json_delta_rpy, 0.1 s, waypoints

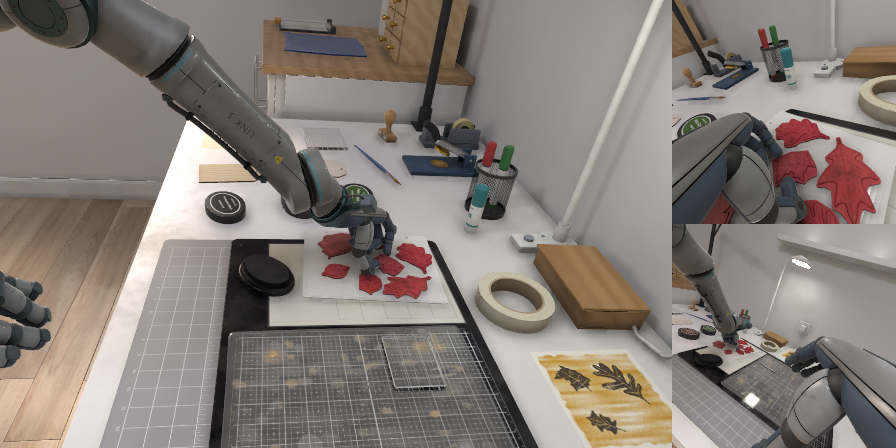R 473 -61 242, 5 49 -87, 77 54 34, 93, tips 15 -10 122, 21 103 119, 4 105 123, -13 105 119, -28 101 98. L 690 436 7, 41 -9 -91, -25 -97 -2, 11, tips 18 -26 103, 18 -69 105, 7 -34 81, -9 -30 74, -16 -31 65. Camera 745 -202 478, -18 82 -54, 96 27 9

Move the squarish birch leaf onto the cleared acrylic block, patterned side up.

{"right": {"position": {"x": 0.6, "y": 0.5, "z": -0.1}}, "left": {"position": {"x": -1.1, "y": 1.6, "z": -1.8}, "rotation": {"roll": 5.6, "pitch": -1.3, "yaw": 0.2}, "grip": 0.00, "thumb": {"thumb_x": -0.1, "thumb_y": -6.1, "thumb_z": -1.3}, "index": {"index_x": 1.0, "index_y": 6.9, "index_z": -2.3}, "middle": {"middle_x": 0.0, "middle_y": 1.6, "middle_z": -5.3}, "ring": {"ring_x": 0.1, "ring_y": 1.3, "ring_z": -5.2}, "little": {"little_x": 1.0, "little_y": 0.5, "little_z": -5.4}}}
